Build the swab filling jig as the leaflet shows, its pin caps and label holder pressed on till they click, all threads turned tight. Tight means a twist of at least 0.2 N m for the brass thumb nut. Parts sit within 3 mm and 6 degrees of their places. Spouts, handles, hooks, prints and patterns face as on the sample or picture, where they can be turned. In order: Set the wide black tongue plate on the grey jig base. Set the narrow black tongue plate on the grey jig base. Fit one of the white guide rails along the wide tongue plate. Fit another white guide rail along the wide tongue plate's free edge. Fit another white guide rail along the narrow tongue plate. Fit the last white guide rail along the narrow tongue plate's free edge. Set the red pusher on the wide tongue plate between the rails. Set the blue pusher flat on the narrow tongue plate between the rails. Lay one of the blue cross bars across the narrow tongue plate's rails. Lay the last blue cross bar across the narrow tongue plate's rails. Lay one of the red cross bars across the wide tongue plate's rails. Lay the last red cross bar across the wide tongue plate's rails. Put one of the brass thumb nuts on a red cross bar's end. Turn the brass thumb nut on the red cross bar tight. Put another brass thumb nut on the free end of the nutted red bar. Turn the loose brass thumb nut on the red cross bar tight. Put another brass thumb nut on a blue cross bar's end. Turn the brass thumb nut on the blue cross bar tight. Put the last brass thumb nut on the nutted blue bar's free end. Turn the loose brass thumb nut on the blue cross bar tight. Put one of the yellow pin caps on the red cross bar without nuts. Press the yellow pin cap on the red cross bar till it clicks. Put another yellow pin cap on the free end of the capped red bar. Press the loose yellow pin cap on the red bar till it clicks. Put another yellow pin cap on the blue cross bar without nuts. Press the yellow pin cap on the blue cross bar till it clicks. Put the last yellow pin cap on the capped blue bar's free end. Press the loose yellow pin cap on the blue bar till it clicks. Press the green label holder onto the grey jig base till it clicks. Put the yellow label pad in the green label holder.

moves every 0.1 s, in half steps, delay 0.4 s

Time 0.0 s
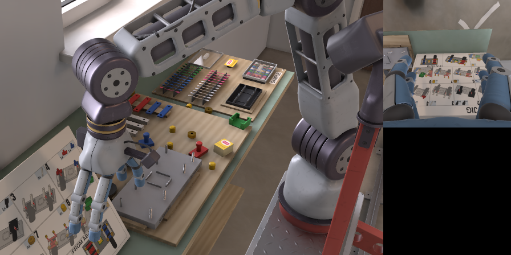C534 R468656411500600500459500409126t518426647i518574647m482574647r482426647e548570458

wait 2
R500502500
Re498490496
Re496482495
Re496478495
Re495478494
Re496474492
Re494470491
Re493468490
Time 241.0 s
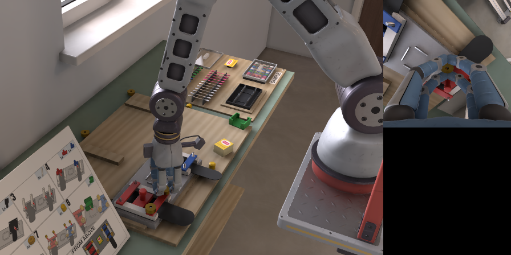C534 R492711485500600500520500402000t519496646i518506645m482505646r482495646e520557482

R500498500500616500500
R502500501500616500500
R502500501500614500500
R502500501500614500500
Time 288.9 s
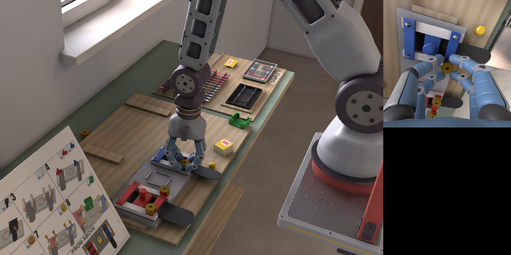C534 R504711512499600500599501485009t519487647i518513646m482513646r482488646e526556502

R500494500500380500500
R500494500500374500500
R500496500500374500500
R500498500500374500500
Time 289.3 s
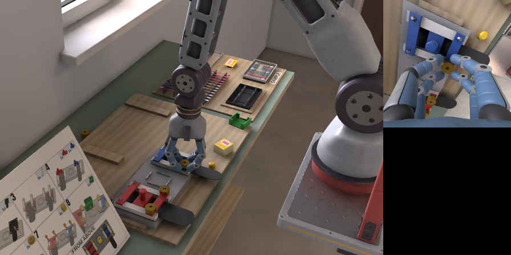C534 R504711512499600500600501508011t519487647i518514646m482513646r482487647e526556502

R500500500500374500500
R500500500500374500500
R500500500500374500500
R500500500500374500500
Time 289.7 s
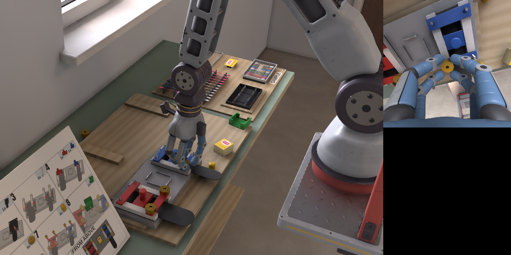C534 R504709512499600500557501582011t519487647i518514646m482513646r482487647e527555502

R500500500500374500500
R500500500500376500500
R500500500500376500500
R500500500500374500500
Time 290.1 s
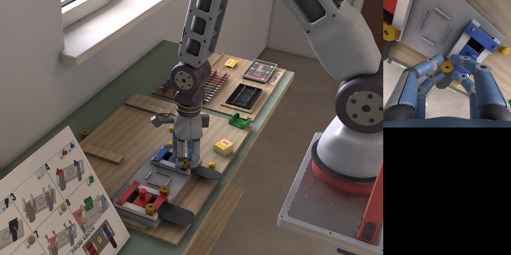C534 R504710512500600499472501596011t519487647i518514646m482513646r482487647e527555502

R498500499500374500500
R498500499500374500500
R500500500500374500500
R500500500500374500500
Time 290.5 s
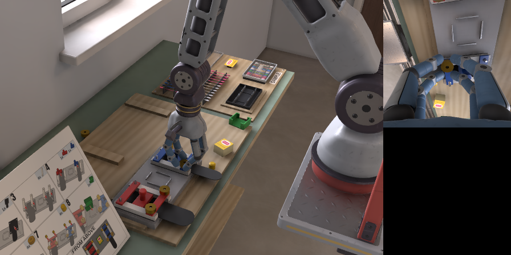C534 R504710512501600499408501539011t519487647i518514646m482513646r482487647e527555502

R500500500500374500500
R500500500500374500500
R500500500500376500500
R500500500500376500500t500502500i500499500m500499500r500502500
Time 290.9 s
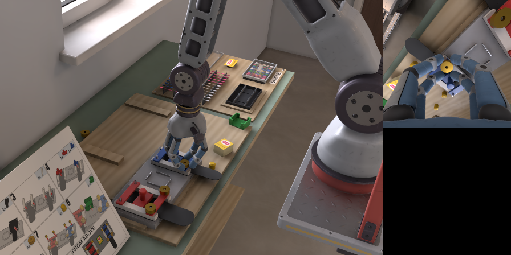C534 R504710512501600500412501452011t519487647i518514646m482513646r482487647e527555501

R500502500500374500500t500505500i500496500m500496500r500505500
R500504500500374500500t500505500r500506500
R500506500500374500500t500505500i500496500m500495500r500506500
R502506501500382500500t500505500i500496500m500495500r500506500
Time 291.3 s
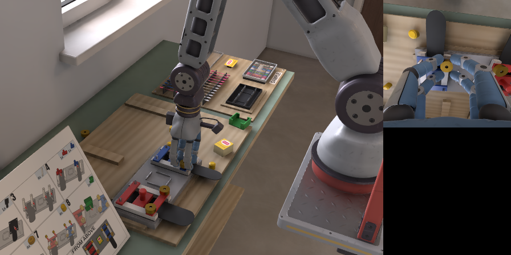C534 R504710512501600500482500402011t519487647i518514646m482513646r482487647e527555501

R500504500500424500500i500496500m500495500
R500502500500470500500t499502499i500497499m500497499r500504498
Rt499508496i500489495m500489495r500513494
Rt500509496i500488495m500488494r500514494
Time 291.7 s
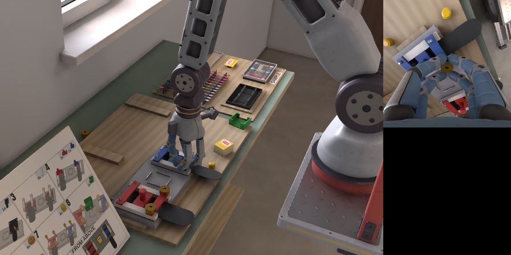C534 R504710512500600500565500424001t519493647i518510646m482509647r482493647e527556501

R500500500500508500500t500507497i500491496m500490495r500511495
R500500500500546500500t500508497i500490496m500488495r500512495
R500500500500588500500t500509496i500488495m500486494r500514493
R500500500500612500500t500510495i500487494m500485493r500515492
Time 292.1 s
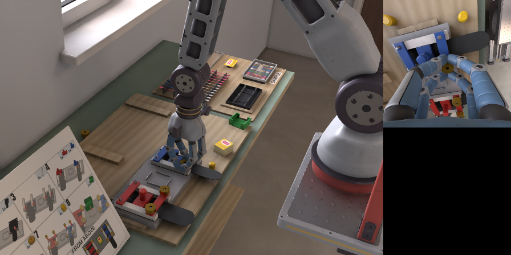C534 R504711512500600500581500441000t518495646i518507646m482507647r482495647e526556502

R500500497500616500500t500511495i500486494r500516492
R498500499500616500500t500512494i500484492m500482491r500518491
R500500500500616500500t499513493i500482491m500481490r500519489
R500500500500618500500t499514493m500480490r500520489
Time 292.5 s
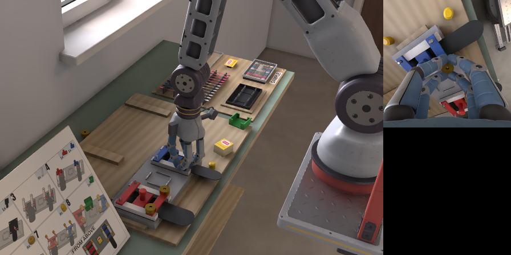C534 R504711512500600500550500414000t519495647i518507646m482507647r482496647e526556502

R500500500500618500500
R498500499500618500500
R498500499500616500500
R500500500500616500500
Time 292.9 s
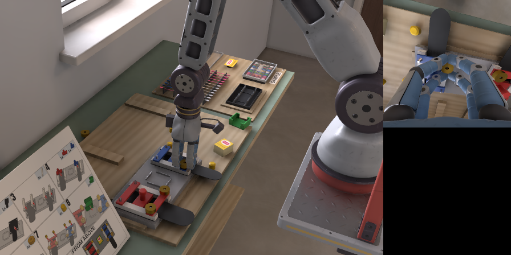C534 R504711512501600500471501404000t519496646i518506646m482507646r482496646e526556502

R502500501500616500500
R502500501500618500500
R500500500500618500500m500480489
R501500498500616500500
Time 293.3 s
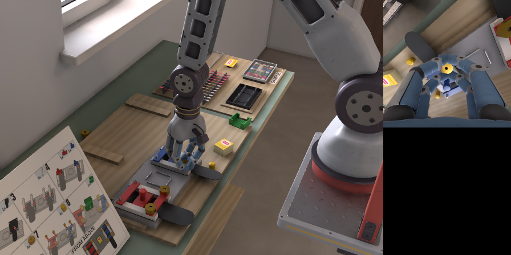C534 R504711512501600500410501457000t519496646i518506646m482507646r482496646e526556502

R501500498500616500500
R501500498500618500500
R500500500500618500500
R500500500500616500500
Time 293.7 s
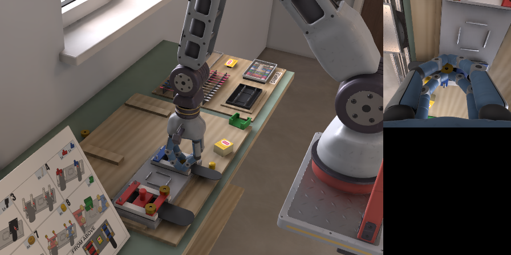C534 R504711512501600500408501538000t519496646i518506646m482507646r482496646e526556502

R501500498500616500500
R500500497502616501500
R498500499502616501500
R498500499499616502500
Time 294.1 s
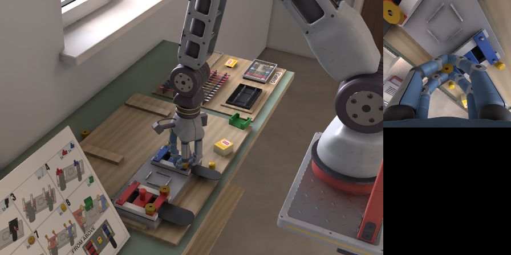C534 R504711512500600499466501594000t519496646i518506646m482507646r482496646e526556502

R500500500499618502500
R498498499500618500500
R498498499500616500500t500513493m500480490
R498500499500616500500t500508495i500488494m500486493r500513493
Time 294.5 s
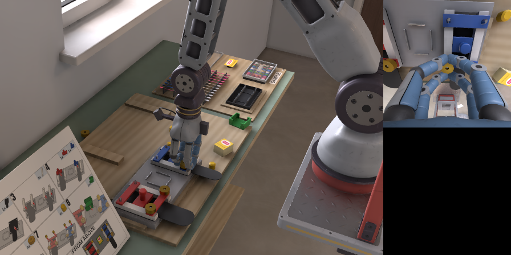C534 R504711512500600500545500589000t519496646i518506646m482507646r482496646e526556502

R500500500500610500500t500498499i500498498m500498498r500500498
R500500500500572500500t500492500i500506500m500506500r500491500
Rt500492500i500507501m500507500r500491500
hold
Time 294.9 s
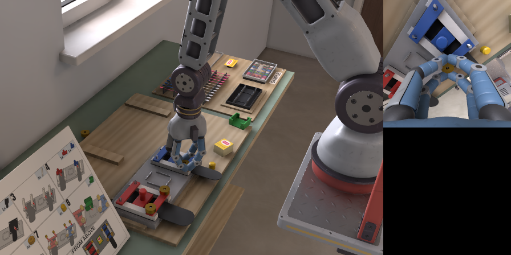C534 R504711512499600500596501527000t519496646i518507646m482507646r482496646e526556502

R500500500500500500500
R500500500500492500500
R500498500500450500500
R500494500500406500500
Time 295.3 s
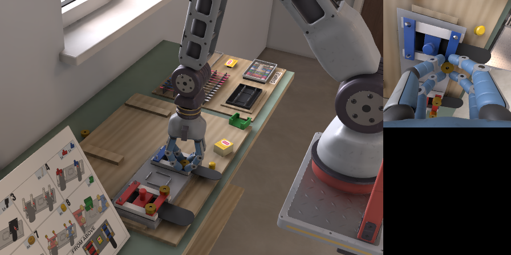C534 R504711512499600500599501485007t519488646i518511646m482512646r482489646e526556502

R500494500500380500500
R500494500500376500500
R500496500500374500500
R500498500500374500500
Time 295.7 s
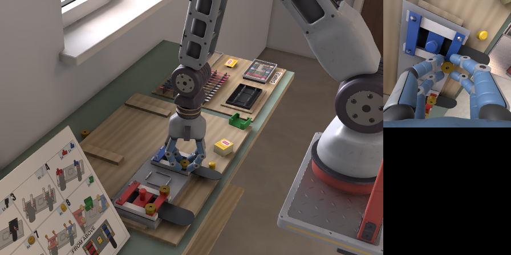C534 R504711512499600500600501507010t519487646i518513647m482514646r482486646e526556502

R500500500500374500500
R500500500500374500500
R500500500500374500500
R500500500500374500500
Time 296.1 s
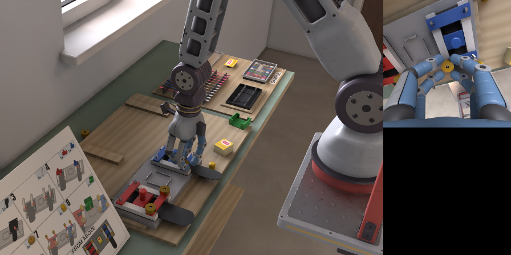C534 R504709512500600499558501582010t519487646i518513647m482514646r482486646e527555502

R500500500500376500500
R500500500500376500500
R500500500500374500500
R500500500500374500500
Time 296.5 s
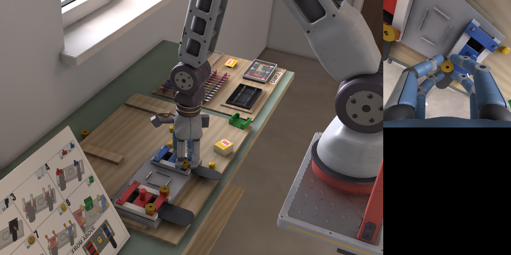C534 R504710512500600499473501596010t519487646i518513647m482514646r482486646e527555502

R499500502500374500500
R500500500500374500500
R500500500500376500500
R500500500500376500500
